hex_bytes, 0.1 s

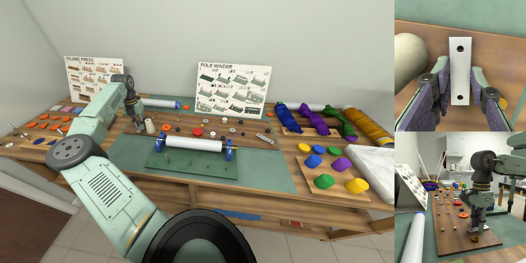R -320 497 550, 0 100 0, -100 0 1, 23. Base. Head 2 45. Camera 529, 0 71 71, 100 0 0

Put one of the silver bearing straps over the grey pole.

8028037B7800800800FFF800800800800800
